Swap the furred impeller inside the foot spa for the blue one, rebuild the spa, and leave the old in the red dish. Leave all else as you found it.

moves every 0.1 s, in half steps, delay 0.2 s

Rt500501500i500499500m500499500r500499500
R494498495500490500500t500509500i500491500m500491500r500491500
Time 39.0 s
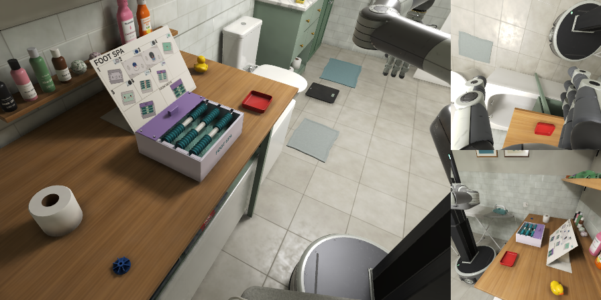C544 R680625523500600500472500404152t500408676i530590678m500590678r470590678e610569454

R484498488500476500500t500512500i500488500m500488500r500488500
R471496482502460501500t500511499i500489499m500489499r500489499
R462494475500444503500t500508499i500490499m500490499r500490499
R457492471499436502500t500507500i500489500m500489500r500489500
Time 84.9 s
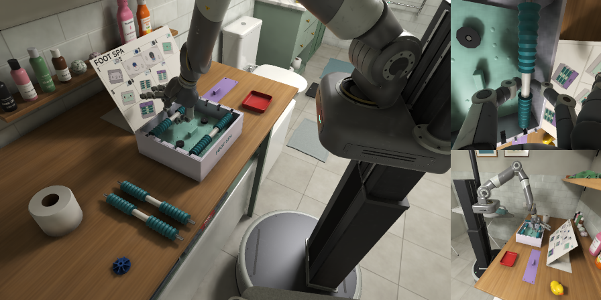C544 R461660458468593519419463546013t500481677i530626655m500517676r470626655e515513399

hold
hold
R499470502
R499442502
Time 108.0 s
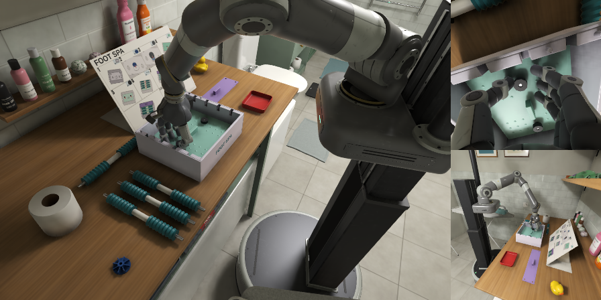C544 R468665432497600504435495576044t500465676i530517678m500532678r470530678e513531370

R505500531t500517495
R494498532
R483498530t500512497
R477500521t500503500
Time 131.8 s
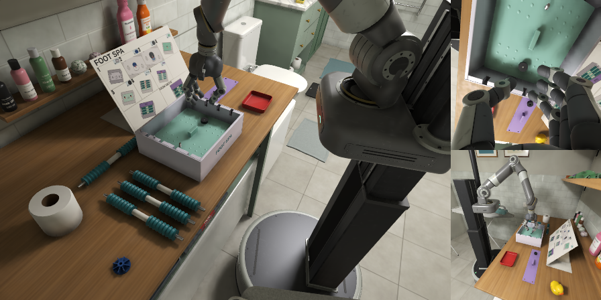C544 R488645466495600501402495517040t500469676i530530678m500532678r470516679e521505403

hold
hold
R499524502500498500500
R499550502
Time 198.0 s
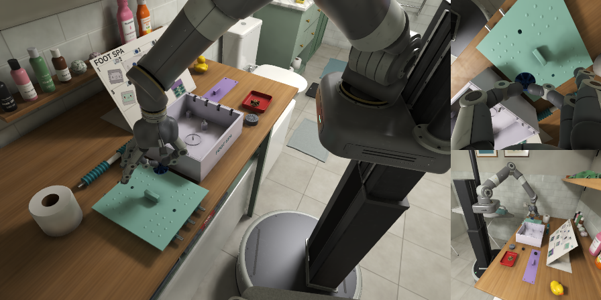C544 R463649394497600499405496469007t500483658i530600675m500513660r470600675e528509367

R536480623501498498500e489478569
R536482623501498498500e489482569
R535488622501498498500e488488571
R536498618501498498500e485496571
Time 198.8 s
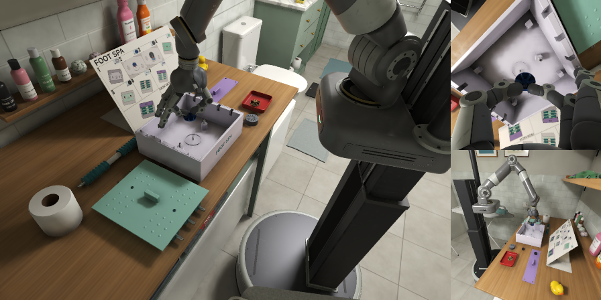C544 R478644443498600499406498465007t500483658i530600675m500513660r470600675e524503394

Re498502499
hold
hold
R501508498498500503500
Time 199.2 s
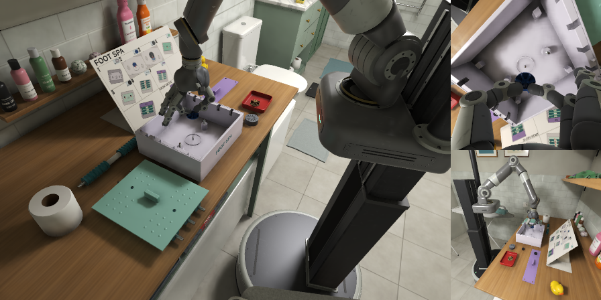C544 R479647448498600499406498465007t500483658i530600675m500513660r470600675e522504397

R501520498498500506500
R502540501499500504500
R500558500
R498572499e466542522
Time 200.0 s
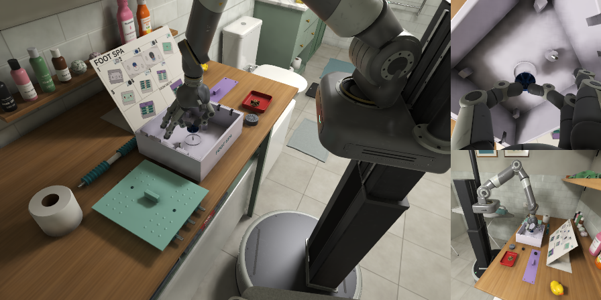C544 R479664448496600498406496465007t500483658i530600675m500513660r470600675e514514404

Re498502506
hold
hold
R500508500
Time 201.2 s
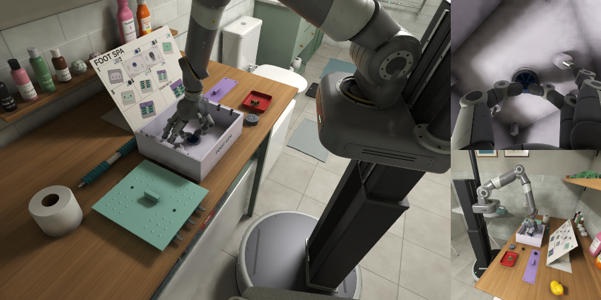C544 R479675448496600499407496464007t500483658i530598675m500513660r470597675e510521406

hold
Rt500502499m500497498
Rt500500501i500501500m500499500r500500499
Rt500498500m500502500
Rt500497500m500503500
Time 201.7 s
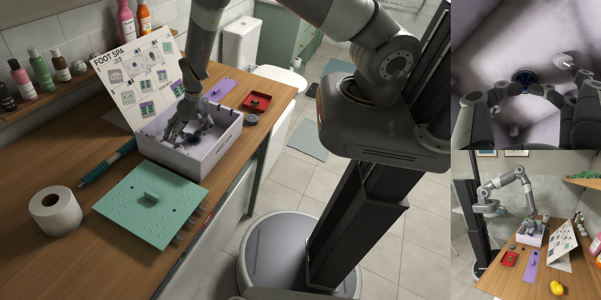C544 R479675448496600499407496464007t500483658i530595676m500513660r470595676e510521406

Rt500495500m500505500r500501500
hold
Rt500496500
hold
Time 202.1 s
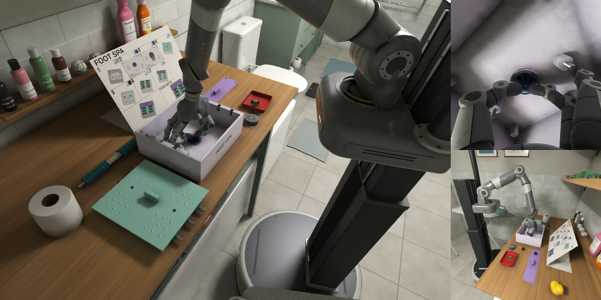C544 R479675448496600499407496464014t500480659i530596676m500517660r470595675e510521406

hold
Rt500501500i500512493m500501500r500512494
Ri500517490r500520489
Ri500522486r500520488
Ri500516489r500517488
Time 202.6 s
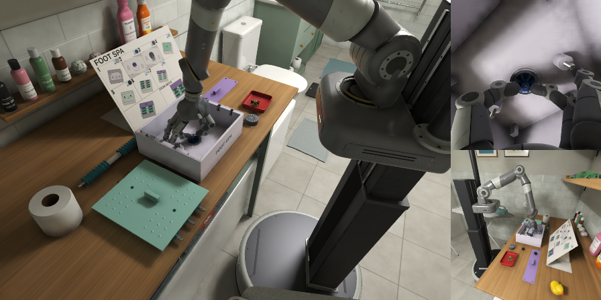C544 R479675448496600499407496464018t500477658i530598675m500518660r470597675e510521406

Ri500512491r500511491
Ri500507494r500508493
R500484500r500505496
R500454500
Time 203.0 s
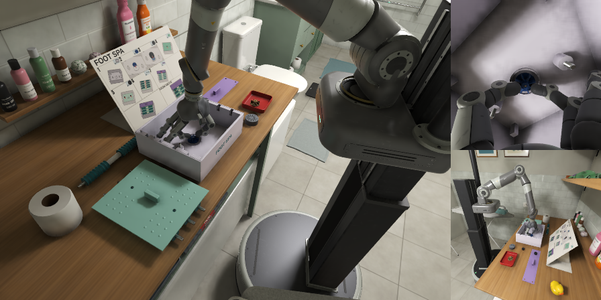C544 R479675448496600499407496464017t500479658i530620661m500519660r470619661e510521406

R500420500i500503497
R501392498e546434464
R502394501e548440465
R500416500i500505496e539456474
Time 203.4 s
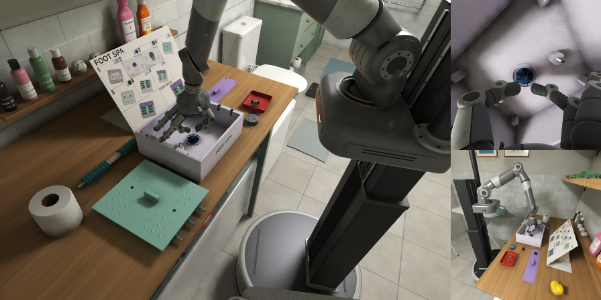C544 R479665448496600499407496464017t500479658i530621660m500519660r470625657e514514404

R500450500
R500480500i500503497
hold
hold
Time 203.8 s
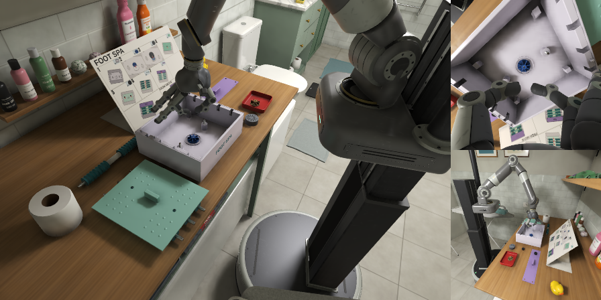C544 R479647448495600499407495464017t500479658i530625657m500519660r470625657e523503398

hold
Rt500497503i500498502m500503503r500499502
Rt500483514i500490508m500517513r500491508
Rt500460521i500478516m500543520r500478515
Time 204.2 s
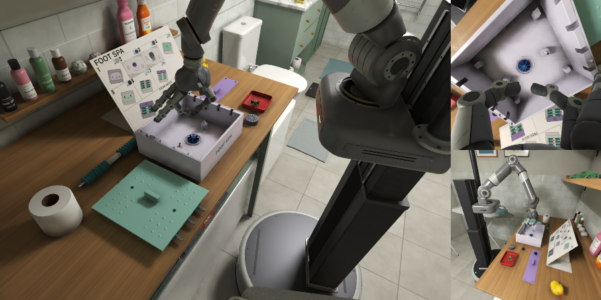C544 R479647448496600499407496464018t500479658i530625656m500519660r470625657e523503398

Rt500442516i500471518m500559515r500470518
Rt500443505i500474514m500554505r500475513
Rt500463499r500485507
Rt500479496m500515497
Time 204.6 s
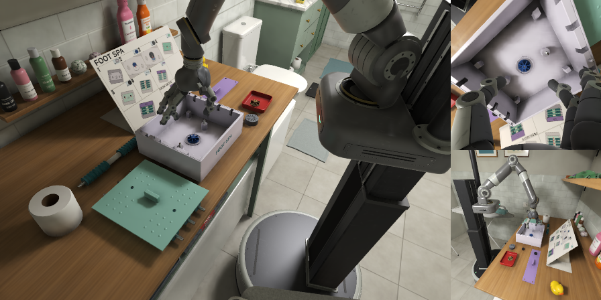C544 R479647448496600499407496464106t500437680i530602673m500567681r470601673e523503398

hold
Ri500499501
R505490504500502500500t500507500i500490501m500492500r500490501
R513472509500504500500t500511500i500487501m500488500r500487501
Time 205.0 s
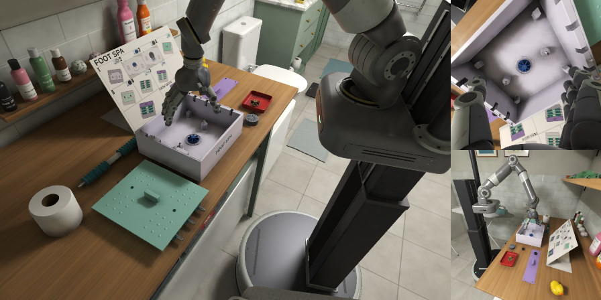C544 R479647448496600499407496464152t500408676i530591678m500590678r470591678e523503398

R537464524500512500500t500511500i500488500m500488500r500488500
R568466542497520500500t500509499i500490499m500489499r500490499
R591476559497526500500t500507499i500490499m500489499r500490499e530466530
R603488565500530500500t500507500i500489500m500489500r500489500
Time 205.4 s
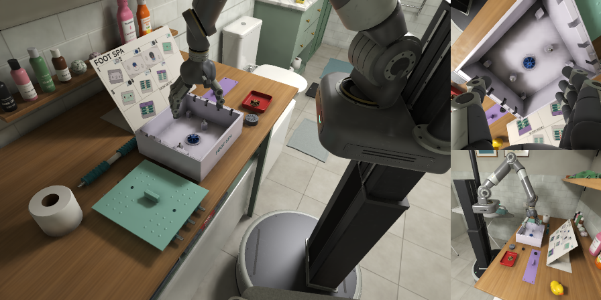C544 R485641452496600499405496471135t500419677i530578679m500577678r470578679e526499398

R608500566500532500500t500507499i500488500m500488500r500488500
R607508568500532500500t500507499i500488500m500487500r500488500
R607518568500532500500t500508499i500488500m500488500r500488500
R605528567500532500500t500509500i500488500m500488500r500488500e500508564
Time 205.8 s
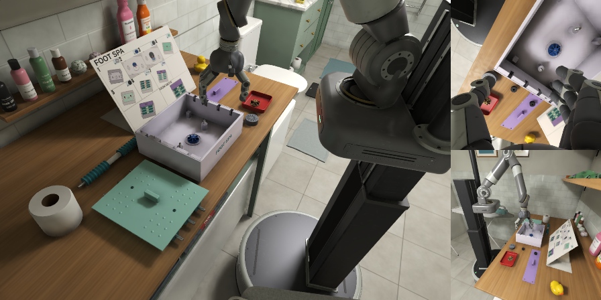C544 R511639468494600500400494497111t500428676i530562678m500562678r470562678e534492411

R597542561501530498500t500509500i500488500m500488500r500488500
R587556554501526498500t500510500i500495500m500495500r500495500
R567570541500520500500t500511500i500495500m500495500r500495500
R538580525500512500500t500511500i500497500r500496500
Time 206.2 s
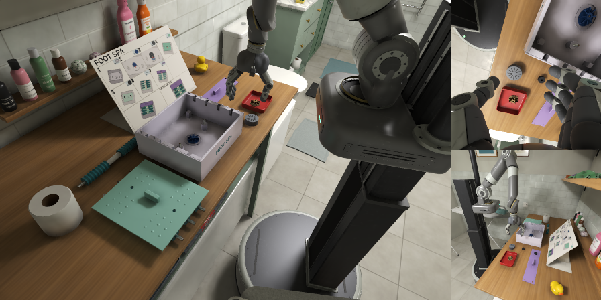C544 R533649482494600501402494520088t500437676i530550678m500548678r470550678e533496428

R516578512t500511500e477552562
R504566501t500501500m500498500r500498500e478548544
R500544497t500503500i500496500m500497500r500497500
R500518500t500501500i500499500m500500501r500499500
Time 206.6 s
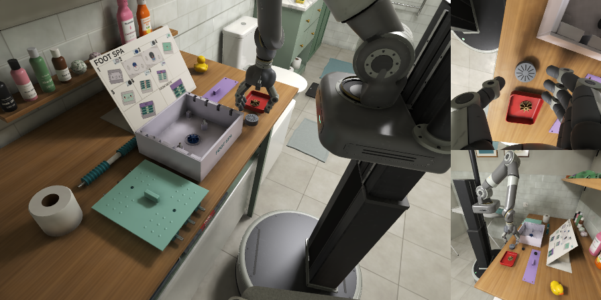C544 R538664485495600500403495525076t500447676i530547678m500547678r470546678e530505441

Rt500504500i500499500m500499500r500498500
R498498499i500501500m500501500r500501500
Rt500502500i500499500m500499500r500499500
Rt500502500i500501500m500501500r500501500
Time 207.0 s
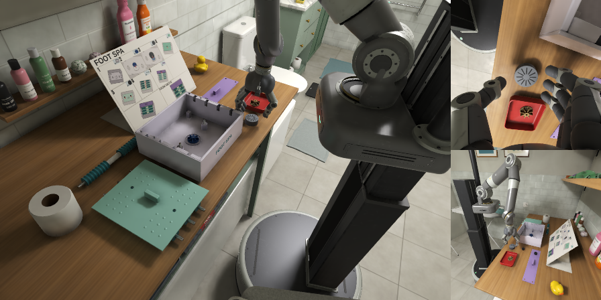C544 R538668485495600501403495525073t500449676i530545678m500545678r470545678e528509445

R500504500t500502500
R500522500
R500542500
R499542502
R499530502502500501500
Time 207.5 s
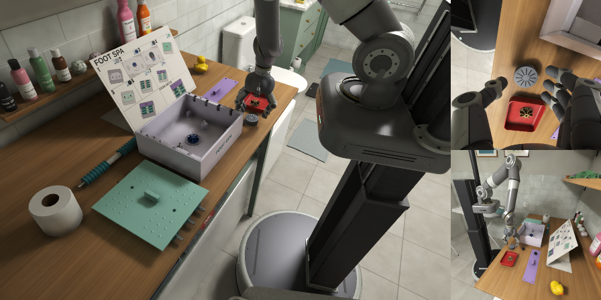C544 R538671485495600501403494525072t500451676i530546678m500546678r470546678e527513448

R501516498
hold
R500500500
hold
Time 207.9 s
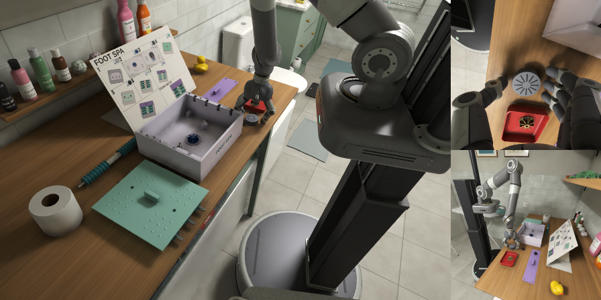C544 R538677485494600501403494525071t500451676i530546678m500546678r470546678e526517450

Rt500504500i500496500m500496500r500496500
Rt500512500i500488500m500488500r500488500
Rt500512500m500488500r500488500
Rt500512500i500489500m500489500r500489500
Rt500503500i500499500m500499500r500499500
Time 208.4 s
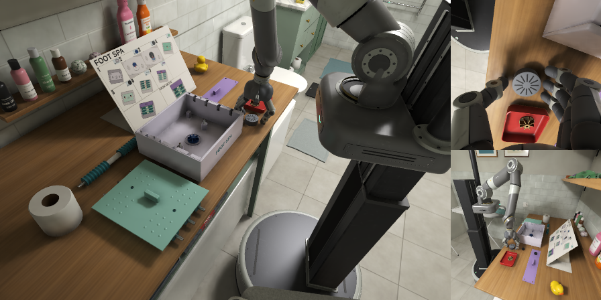C544 R538677485494600501403494525065t500454676i530543678m500543678r470542678e526517450

Rt500505498i500500499m500497498r500500499
Rt500509497i500499499m500494498r500499499
Rm500493498
Rt500511498i500495500m500489499r500495500
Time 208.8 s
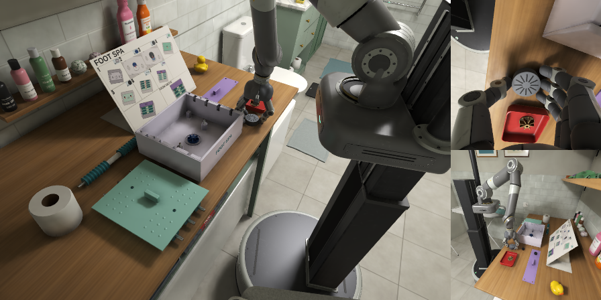C544 R538677485494600501403494525054t500461676i530535678m500539678r470534678e526517450

Rt500509498r500496499
Rm500487498
Rt500509498i500497499m500485497r500497499
Rr500498500
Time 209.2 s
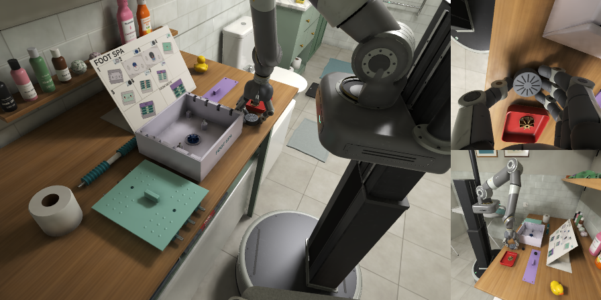C544 R538677485494600501403494525053t500464675i530531677m500540679r470530677e526517450

R500494500
R500472500
R500446500
R497414498
R489394492500502500500e524424419
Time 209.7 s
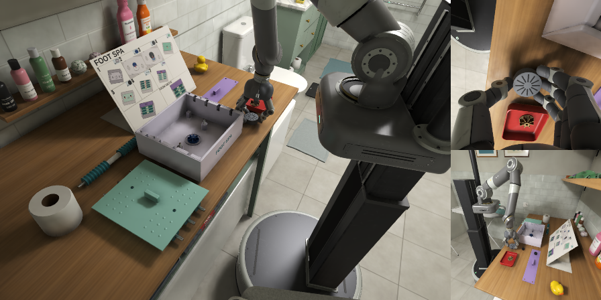C544 R538675485494600501403494525053t500464675i530528676m500540678r470528677e527514449

R466396478500506500500
R444410462498508499500e520442398
R421428449498510499500e528450414
R406444439498512499500e531460431
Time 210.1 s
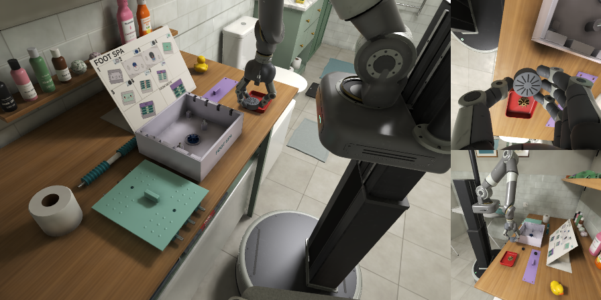C544 R533651482493600502404493528053t500464675i530528676m500540678r470528677e534495428

R395462433500512500500e510480428
R389476432500514503500
R387490428499514502500
R389500429499514502500
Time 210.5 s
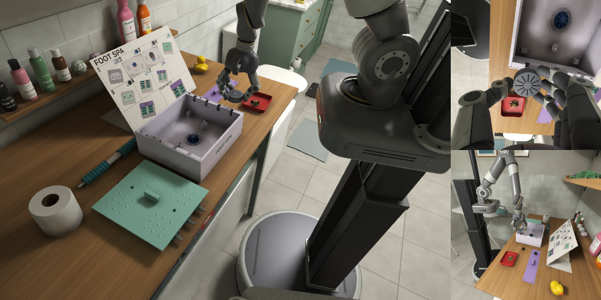C544 R512640468493600502407493536053t500464675i530528676m500540678r470528677e537490411

R393514432500514503500
R403524437500512503500
R431534455500508503500e463540463
R463538476e469534485
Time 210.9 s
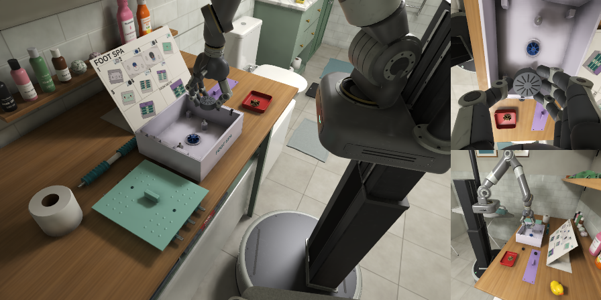C544 R488641453492600503412492546053t500464675i530528676m500540678r470528677e528498396

R486524492499502502500
hold
R502500501
hold
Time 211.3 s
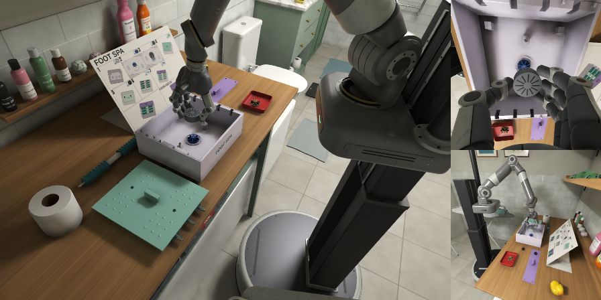C544 R480647448492600504413492549053t500464675i530528676m500540678r470528677e524503394

hold
R500508500
R501518498502498501500
R500536500
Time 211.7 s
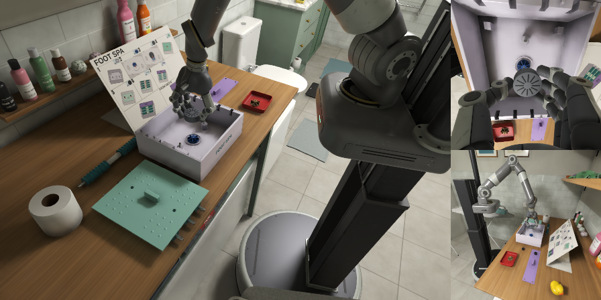C544 R480647448492600503413491549053t500464675i530528676m500540678r470528677e523503394

R500556500
R499570502
R502576501
R503566500e471540526
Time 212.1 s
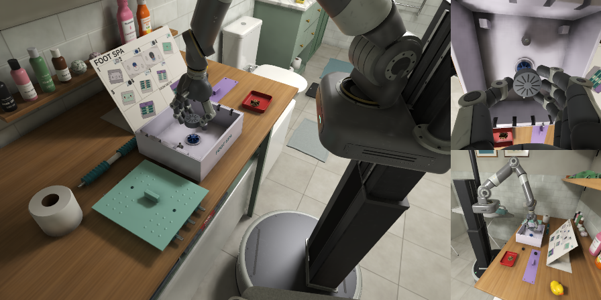C544 R480655447492600504413491548053t500464675i530528676m500540678r470528677e520507397

R500548500e479530519
R500524500e489514512
hold
R500500500
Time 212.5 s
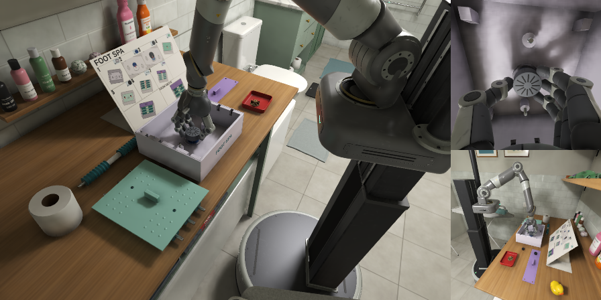C544 R480670448492600504413491548053t500464675i530528676m500540678r470528677e512517402

R501500498
hold
R500510500
R500520500
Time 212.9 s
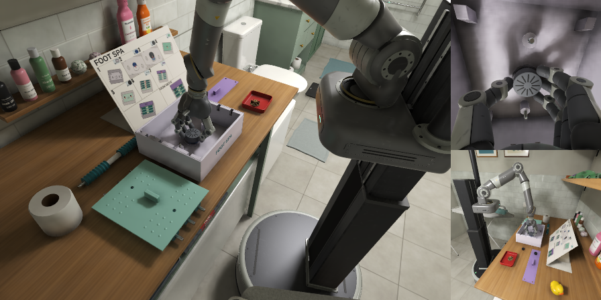C544 R480671448491600504413491548053t500464675i530528676m500540678r470528677e513516403

R500516500
hold
hold
Rt500507499m500488498
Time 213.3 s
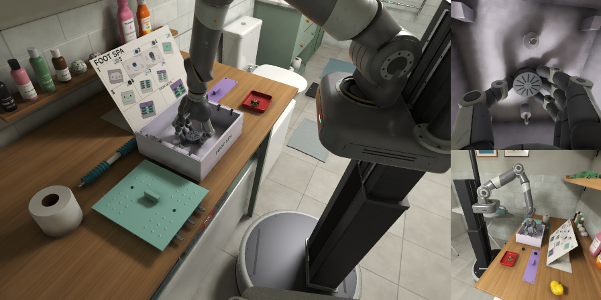C544 R480673447492600504413491548053t500464675i530528676m500540678r470528677e511518404

Rt500503500m500495499
Rt500499500i500501500m500501500r500501500
Rt500498500i500502500m500502500r500502500
Rt500496500i500504500m500503500r500504500
Rt500495500i500505500m500503500r500505500
Rt500487501i500514501m500510500r500515501
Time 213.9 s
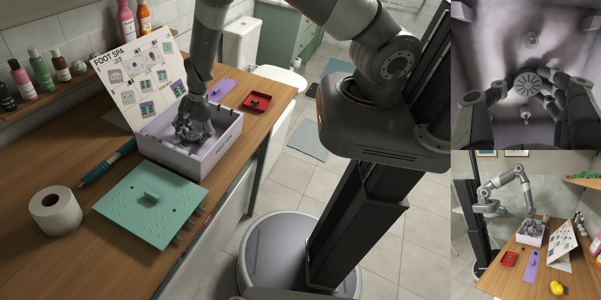C544 R480673448492600504413491548056t500463675i530529677m500542679r470529677e511518404

Rt500485501i500514501m500508500r500514501
Rt500484501m500503500r500512501
Rt500487500m500497499
Rt500489500i500503500
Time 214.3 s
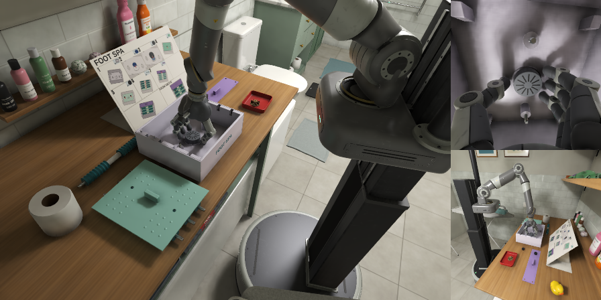C544 R480673448492600504413491548072t500455675i530542677m500550679r470542678e511518404

hold
Rt500495500m500499500r500501500
hold
Rt500499501
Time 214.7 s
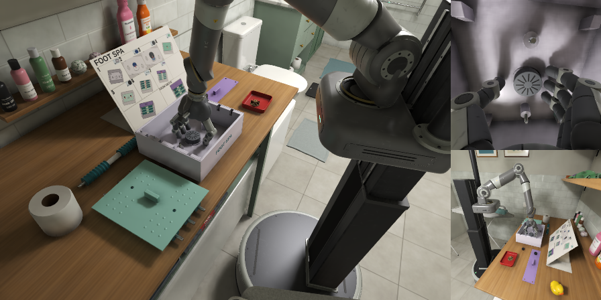C544 R480673448492600504413491548078t500445675i530546677m500547678r470546678e511518404

R500500500t500501501i500497501m500497500r500497500
R498474499t500511501i500489501m500488500r500488500
R498440499t500512500i500488500
R501406498t500512500i500488500m500488500r500488500
R503388500t500512500i500488500m500488500r500488500e553436452
R498400499t500512500i500488500m500488500r500488500e549448454
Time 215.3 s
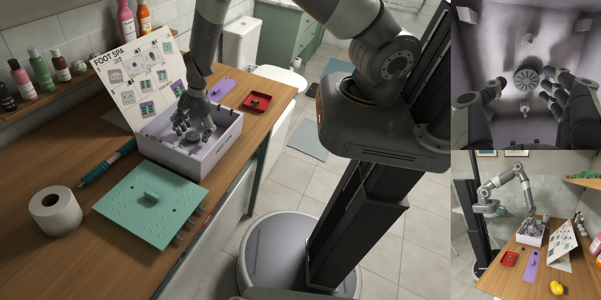C544 R480667448491600504413491548064t500452676i530538678m500539678r470538678e514514401

R496424492501496498500t500512500i500495500m500495500r500495500e541460468
R488448469501480498500t500513500i500495500m500495500r500495500e534470473
R479464437500462497500t500502499i500498500m500499500r500498500
R470480412501446496500t500504498i500495499m500495499r500495499
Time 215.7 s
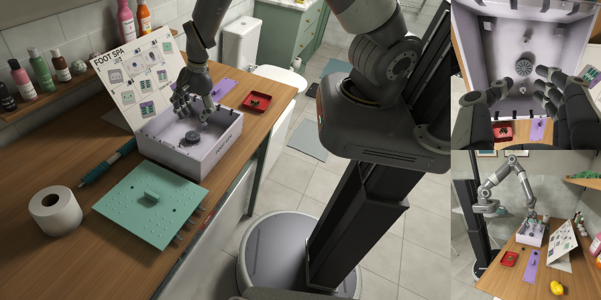C544 R479644446490599504411490545037t500466676i530526678m500526678r470526678e527500392

R464492397501436496500t500501500i500499500m500501500r500499500
R461502390500432497500t500506499i500498499m500498499r500498499
R463508391500432497500t500510498i500497499m500497499r500497499
R463512391500432497500t500501500i500501500m500499500r500501500e494512474
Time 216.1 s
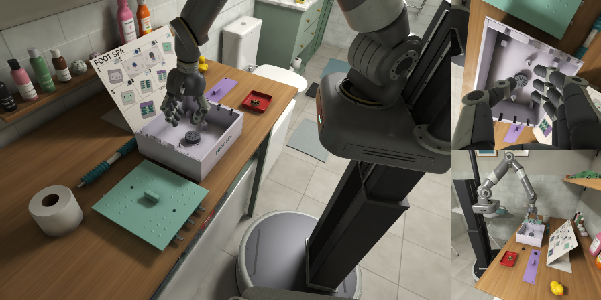C544 R472640426492600501400492504030t500470675i530523678m500524678r470523678e531497386

R463518391498434499500t500500501i500500501r500500501e488518472
R462524388498434499500t500502500i500498500m500499500r500499500
R463530391501432498500t500499500i500501500m500501500r500501500
R463540394500434500500t500500501i500501500m500501501
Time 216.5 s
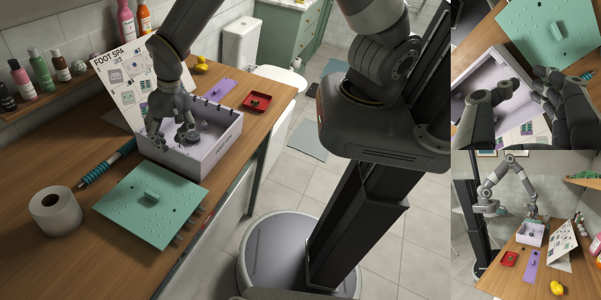C544 R465643404494600497409493459025t500475675i530522678m500523677r470522677e530500381

R465550398500438500500m500501501
R474552427500456500500r500501501
R486548458499474502500
R495530484499488502500
